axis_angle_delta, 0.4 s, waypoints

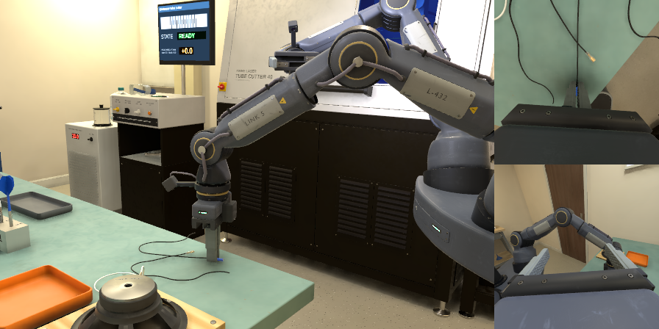R 453 -157 392, -6 100 -7, 100 6 1, 110. L 627 94 13, 0 0 -100, -19 -98 0, 3. Camera 509 939 389, 6 -97 -22, -100 -6 1

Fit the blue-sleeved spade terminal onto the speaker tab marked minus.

right position: 0.0 0.0 0.0; rotation: -0.58 -0.76 -0.28 0.1
left position: 0.6 1.5 1.8; rotation: 0.03 -0.32 -0.95 7.1; gripper: 0.0
